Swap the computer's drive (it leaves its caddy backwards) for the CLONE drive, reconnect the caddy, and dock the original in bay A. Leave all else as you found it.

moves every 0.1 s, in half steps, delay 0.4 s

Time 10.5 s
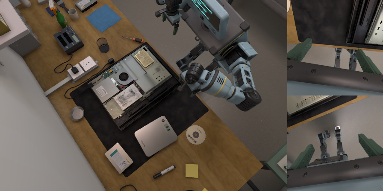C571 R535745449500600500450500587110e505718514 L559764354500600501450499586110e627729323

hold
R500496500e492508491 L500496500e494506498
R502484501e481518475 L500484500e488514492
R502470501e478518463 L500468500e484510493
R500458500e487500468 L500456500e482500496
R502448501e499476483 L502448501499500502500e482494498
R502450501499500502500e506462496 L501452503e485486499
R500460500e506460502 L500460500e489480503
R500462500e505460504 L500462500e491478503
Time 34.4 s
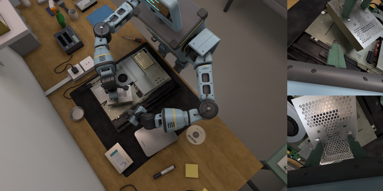C571 R448781349500600500511500401062e436725424 L467783324438564546558498581000e577737311

R465496529500550500500 L472506516506520508500
R465498529500550500500 L468506521506518508500
R465498529501548498500e476496528 L465508531504514506500
R466498527499546497500e478492529 L465506537501510503500e460506508
R469496524498542499500e481494525 L468506540e468500508
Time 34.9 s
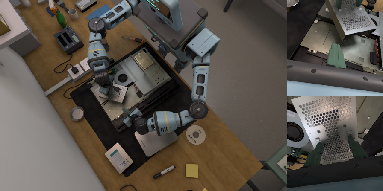C571 R438781357500600500465500406062e429724432 L460785327444557561573499568000e566743312

R475494519499536502500e486496523 L469502536e475500506
R482506515500526500500e489502515 L477508532e479504506
R490514511500518500500e492506512 L480508529e484504505
R494518506e496508507 L481502525e485500506
R499524502e497512501 L484504522e486502504
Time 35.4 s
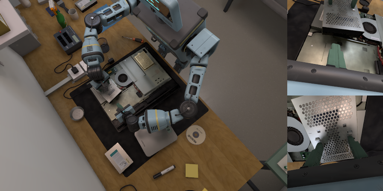C571 R429781364500600500428500430062e422724440 L451786336449553567580500561000e555746315

R500514500499502497500 Le493502502
L499500504
R502498501500500500500
hold
L497500501
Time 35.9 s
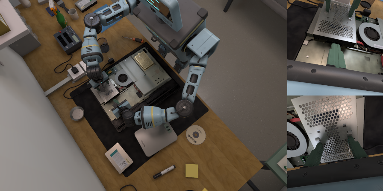C571 R426786366500600500421500439062e421726442 L446788343449553567579500561000e550747316

L489506507
L481514513
L480514515
L487512515
L491508514
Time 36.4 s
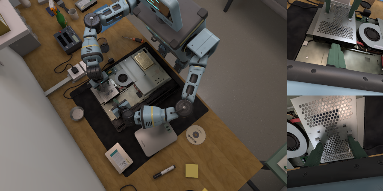C571 R426787366500600500421500439062e420726442 L445788343449553567579500561000e549747316

L492506512502500501500
L490504511
L490508511
L492508512
L492508512e491496503
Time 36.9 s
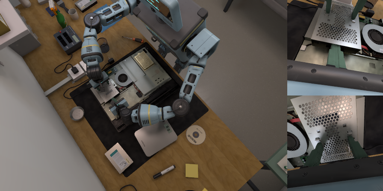C571 R426786366500600500421500439062e420726442 L441791347449553567579500561000e545749318

Le494494500
hold
hold
hold
R500502500500500500540 L514486483
